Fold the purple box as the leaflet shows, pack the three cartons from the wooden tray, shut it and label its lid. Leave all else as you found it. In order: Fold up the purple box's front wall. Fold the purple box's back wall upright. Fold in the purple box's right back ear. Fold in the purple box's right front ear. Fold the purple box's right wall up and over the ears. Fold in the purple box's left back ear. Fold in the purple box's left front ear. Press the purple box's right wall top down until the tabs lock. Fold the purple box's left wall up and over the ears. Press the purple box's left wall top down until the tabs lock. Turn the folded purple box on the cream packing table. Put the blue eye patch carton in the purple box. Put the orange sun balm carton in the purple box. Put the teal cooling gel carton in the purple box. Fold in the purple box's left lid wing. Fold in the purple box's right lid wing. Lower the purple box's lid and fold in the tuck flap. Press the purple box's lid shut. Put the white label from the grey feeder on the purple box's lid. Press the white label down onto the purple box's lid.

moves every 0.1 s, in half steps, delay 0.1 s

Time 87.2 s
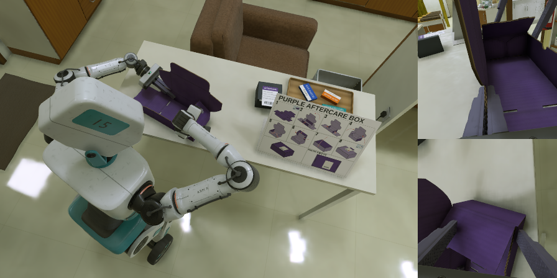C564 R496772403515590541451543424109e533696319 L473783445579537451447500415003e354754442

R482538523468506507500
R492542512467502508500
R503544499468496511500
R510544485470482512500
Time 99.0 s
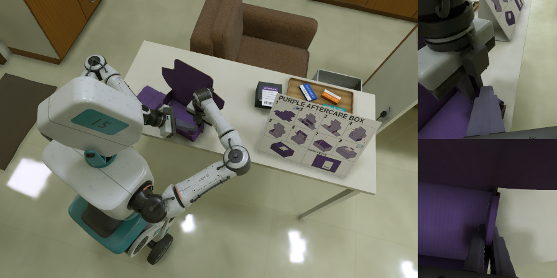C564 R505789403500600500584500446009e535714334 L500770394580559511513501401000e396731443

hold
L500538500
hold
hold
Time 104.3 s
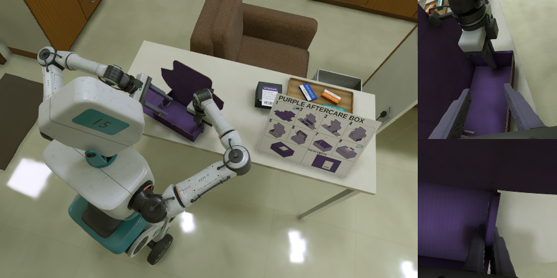C564 R505790403500600500584500446009e535714334 L465757416568573493466522409060e347724443

R500500500 L427510564522544515500
R500498500 L426512557523548516500
R500494500 L424516548523552516500
R500492500 L418518540523556518500
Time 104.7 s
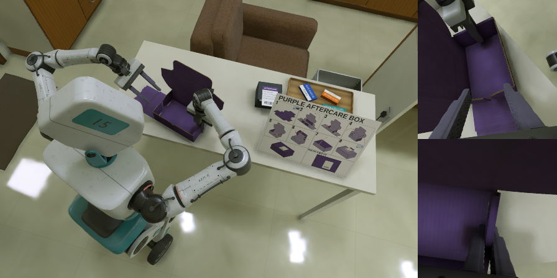C564 R505789403500600500584500446009e534713334 L448759430555582484435530431060e339726440

R500490500 L416520535523556518500
R500488500 L420520537524556514500e484498492
R500480500 L426524547524556505500e475504488
R500470500 L435528557520554494500e464514483
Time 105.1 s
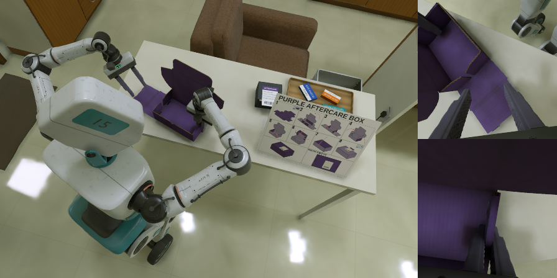C564 R505787402500600500584500446009e534712333 L430763439538590479410531470060e334727437

R499462502 L441534563519554485500
R500458500 L447536568518554477500
R500460500 L455540565517554475500
R500462500 L466548557517552475500
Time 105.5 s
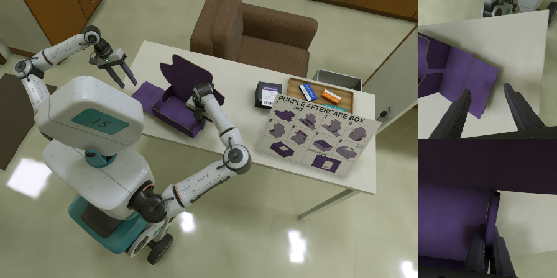C564 R505778402500600500584500446009e534708332 L417770453541588475412545513060e327731433

R498472499 L490558535518544477500
R500484500 L514562511515534483500
R502500501 L537540487509520491500
R500516500 L552508470504508495500
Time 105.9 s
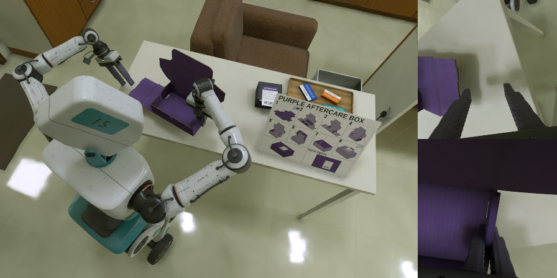C564 R505773402500600500584500446009e533707332 L417782459546584470428555542060e328735433

R500540500 L558474463503502499500
R496558505e504516502 L559452462e531486519
R489558508e505526503 L562444459502500501500
R496550500 L558444463503500504500
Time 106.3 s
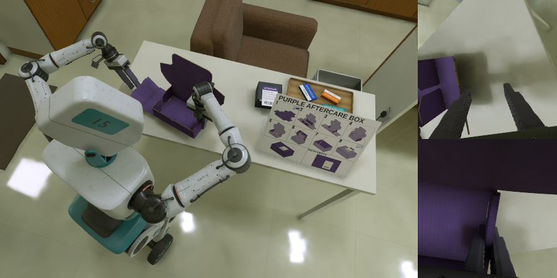C564 R506783402501600499584499446009e534711333 L429776451546584470429555545060e334733437

R498534499 L559450460504500506500
R500520500 L564458460506500510500
R500510500 L567472459508500511500e568474524
L567486457506500510500e568474520
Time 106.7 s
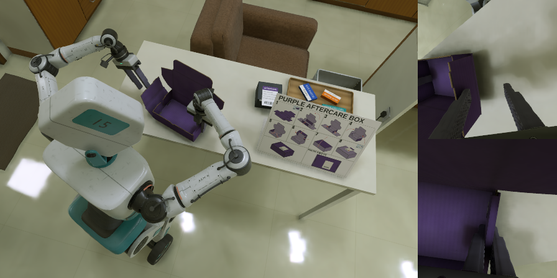C564 R505790403500600501584501446009e535714333 L443766443541588474426548547060e348728443

L563500457504500506500
L558516463504500506500
L551532467505500507500
L544540473508500511500
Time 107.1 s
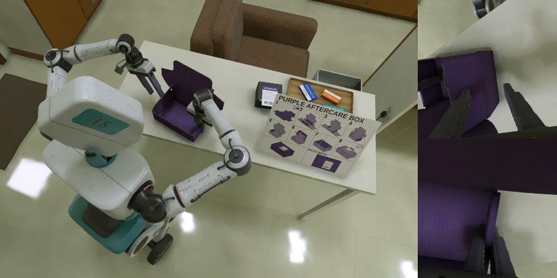C564 R505790402500600500584500446009e535713333 L456767434535591478423541549060e362726446

L533544478511500519500
L523540484515500525500
L512538493519500529500
L503538499519500529500
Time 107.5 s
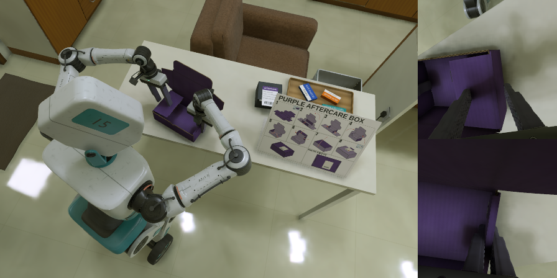C564 R505790402500600500584500446009e535713333 L463776430520597487418524552060e378723446

L493542505516500526500e549484490
L486548511515500520500e535494492
L484544510509500513500
L485536508504500506500
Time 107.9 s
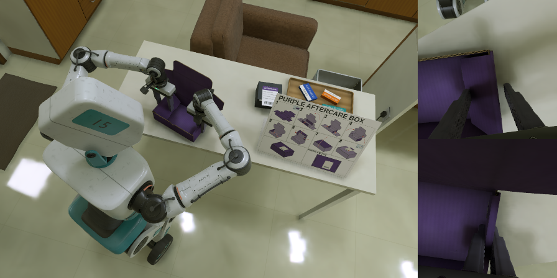C564 R505790402500600500584500446009e535714333 L461785431502600499416502554060e386722445

L491520505501500503500
hold
L500502500
hold
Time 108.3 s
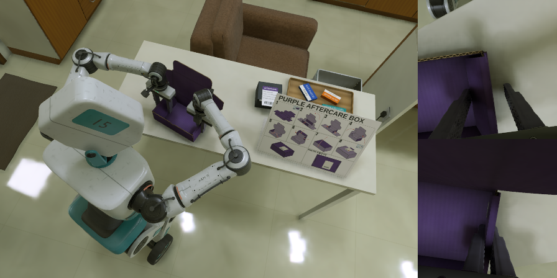C564 R505790403500600500584500446009e535714334 L460789432500600500416501554060e386723445

L499500502502500501460
L496500503502500501460
L494498504500500500460
L496496505500500500460
L492498507501498503470
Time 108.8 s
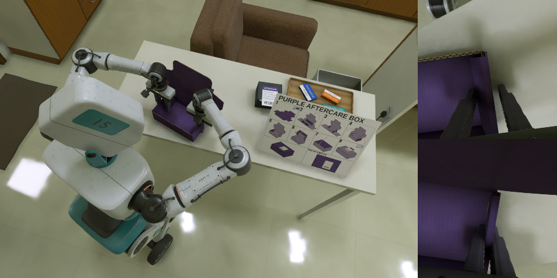C564 R504790403499600501584501446009e535714334 L460788431501600500416501554027e385723445

hold
hold
hold
hold
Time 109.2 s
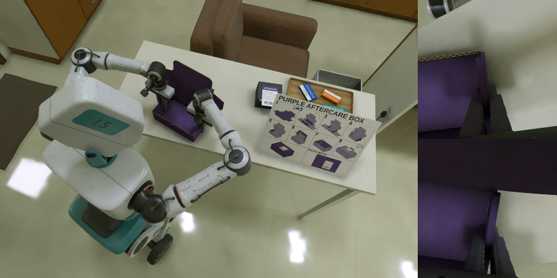C564 R505790402500600500584500446009e535714333 L459789432500600500416500554009e385723445

hold
L500498500500500500500
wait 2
R500500500498500499510
R500500500498500499509
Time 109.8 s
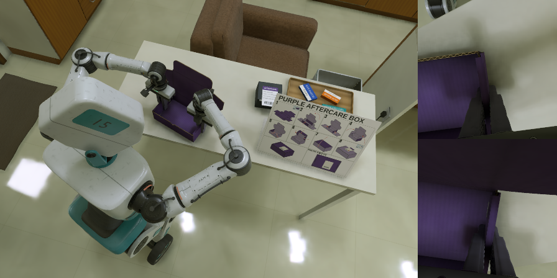C564 R505790402500600500584500446009e535714334 L459788432500600500416500554009e385723445

hold
hold
hold
hold
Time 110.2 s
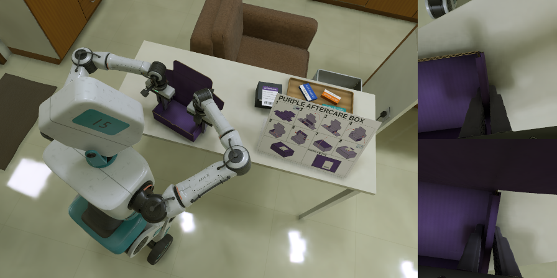C564 R505790402500600500584500446018e534714334 L459788432500600500416500554009e385723445

R500490500
R500470500
R502444501
R502422501
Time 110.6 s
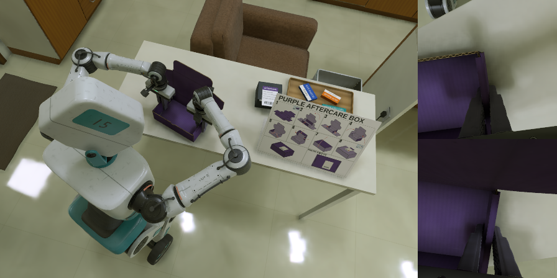C564 R505783402500600500584500446018e534711333 L459788432500600500416500554009e385723445

R496418498504506502500
R488428497508514506500e501468474
R487448494512520508500
R485468495512522508500
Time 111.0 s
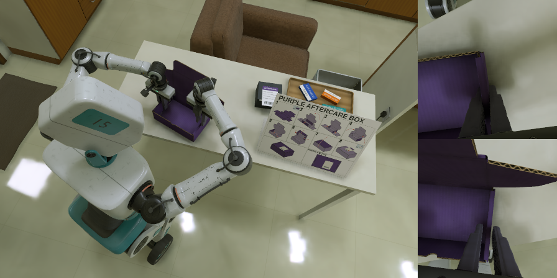C564 R504768402497600506579506439018e534705328 L459788432500600500416500554009e385723445

R488484497508516506500
hold
L500500500
R500500500499500502500
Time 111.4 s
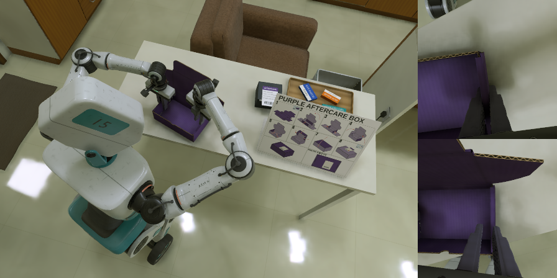C564 R502765401495599510574510433018e535704326 L459788432500600500416500554009e385723445

hold
hold
R490498502501512507493 L500504500500500500504
R480496506502526514500 L500506500
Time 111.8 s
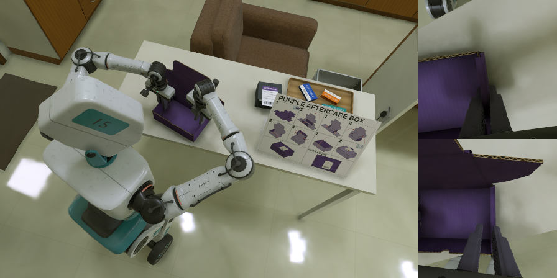C564 R501765401492599510571513431018e535704325 L459789432500600500416500554009e385723445

R468492507503538521500
R459490507504548529500
R456488508504554533496e510504476 L500506500
R457488510504554533500
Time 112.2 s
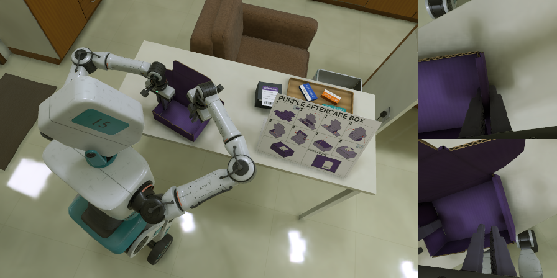C564 R493763403477596518539526411004e537706322 L459789432500600500416500554009e385723445

R456486512504554533497
R455488510504554533500
R455488510504554533500
R455488510504554533500e506496470
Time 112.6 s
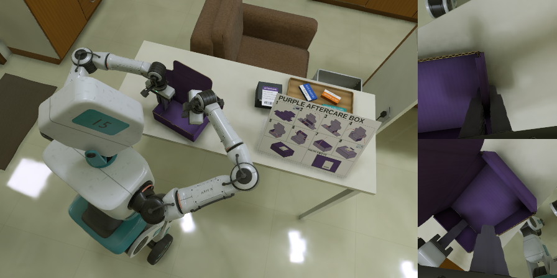C564 R483760405465588533492533406000e539707315 L459789432500600500416500554009e385723445

R457488510502554532500
R457488510504554533500
R455488510504554533500
R455488510504554533500
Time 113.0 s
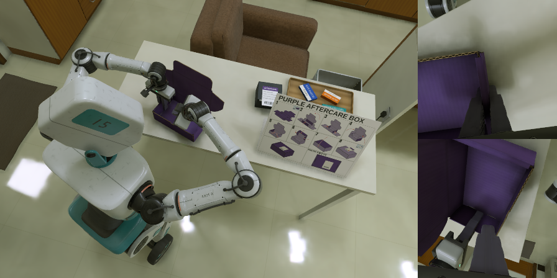C564 R473758407462577551447527419000e540704310 L459789432500600500416500554009e385723445

R459488511503552530500
R462490510501550530500e479454501
R461492508501548530500e483468512
R462492506502546528500e492498530
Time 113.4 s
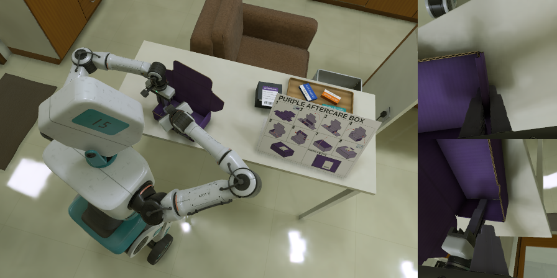C564 R464755409468568566417513446000e536697310 L459789432500600500416500554009e385723445

R465500517503542526500e497518552
R468522538503532521500
R470544552502522514500
R477558558
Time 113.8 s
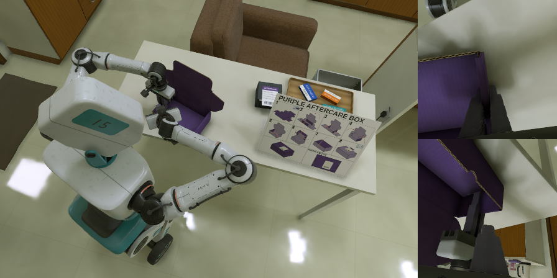C564 R456760416476563574405500469000e534702326 L459789432500600500416500554009e385723445

R485558550
R494542530
R498528513e497516516
R500520504
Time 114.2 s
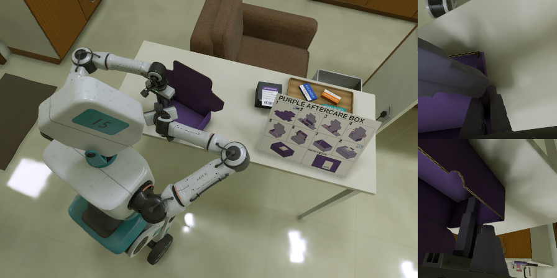C564 R454770423476562574405500470000e532709335 L459789432500600500416500554009e385723445

R500516500
R503512499
hold
hold
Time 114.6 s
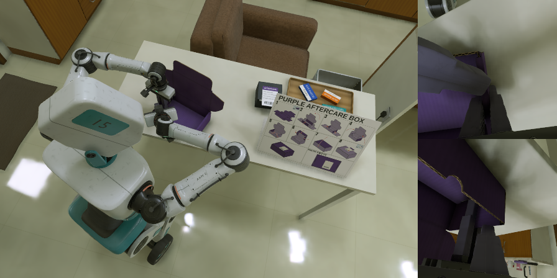C564 R453770423476561575405500469000e532710335 L459789432500600500416500554009e385723445

R502524501 L498510499
R500534500 L498514499
R502536501 L500516500
hold
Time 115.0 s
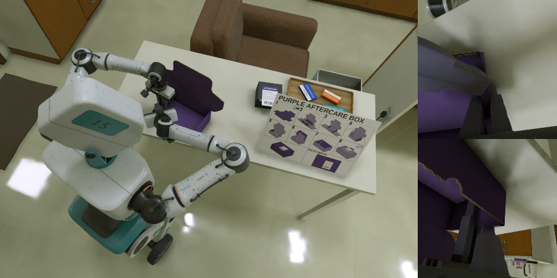C564 R453771423476560577405501469000e533712336 L459789432500600500416500554009e385724445

hold
R502540501 L500514500
R500546500 L500516500
hold
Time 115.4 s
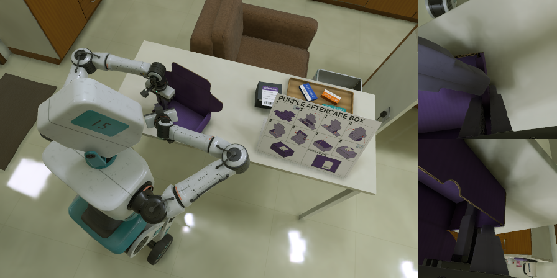C564 R453771423476559577405501469000e533713335 L459789432500600500416500554009e385724445

R500546500
hold
hold
R502520496e490482506 L498508499499500502490
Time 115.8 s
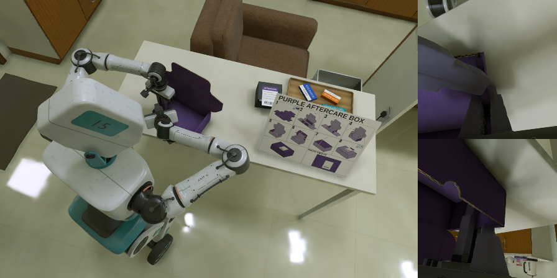C564 R453771423476558578405501469000e534714335 L459789432500600500416500554009e385724445

R505492489e491460491 L498502499
R511450468e499438460 L498500499
R521418448494496495500
R528432447489482486500 L500500500500500500500
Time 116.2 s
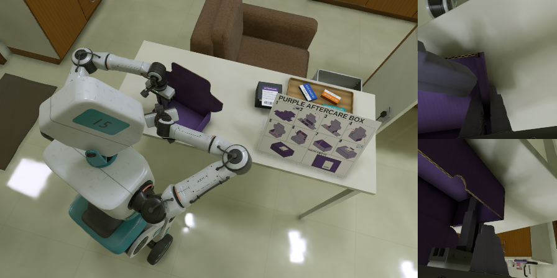C564 R456761417476563574405501469000e534702327 L459789432500600500416500554009e385724445

R536460453484468479500
R538478463483460476500 L499494502
R535488468482458473500 L497486501
R537494469481456471500 L488482503
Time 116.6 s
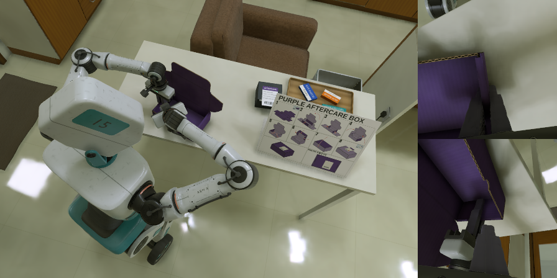C564 R464755408470576558418511444000e535697314 L459788432500600500416500554009e385723445

R539496465477450469500 L470482508
R540496464475448468500 L452484512500502500500
R540494464476448466500 L439490515500504500500
R542494465476448466500 L434496517
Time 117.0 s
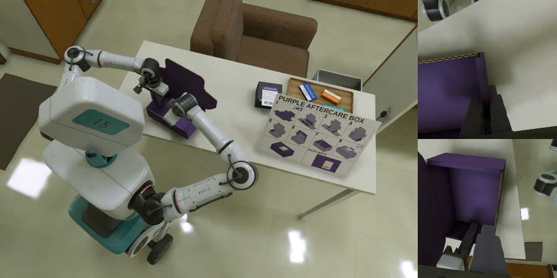C564 R473754401473591533449515415000e535698317 L449785435500600500417500555009e375722446

R544496464476448466500 L431498518500502500500
R544496464479450465500e477478529 L439498515
R543494465479450465500e474476530 L455498511499502502500
R539496470481456471500e478482527 L474498508
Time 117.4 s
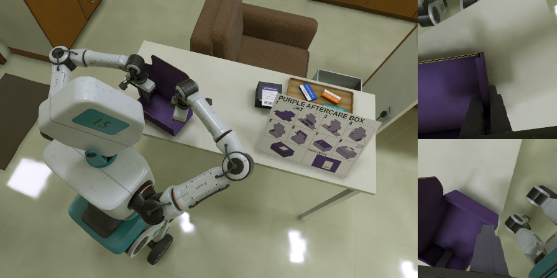C564 R483752392490599509489508401000e531694324 L436784438500600500417500556009e362723446

R530498479484466479500 L492500503
R518498486489480486500
hold
R501500498
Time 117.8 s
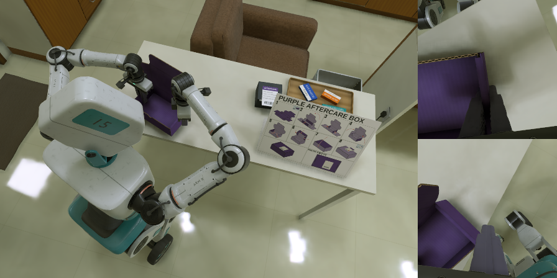C564 R487752389500600500507500400000e528692327 L435784438499600500417499556009e361723445

hold
L500500500499500497500
R499496502 L500494500
R499486502e500484500 L500484500e500482500
R500470500e501468498 L500470500e500464500
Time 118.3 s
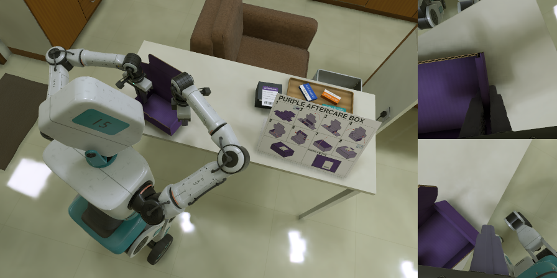C564 R487751389500600500506500400000e528691327 L435783438500600500417500556009e360721445

R501458498e501460498 L500458500e500456500
R500450500e498456499 L500450500e502456501
R500450500e498456499 L500450500e502456501
R500458500e500460500 L500458500e502458501
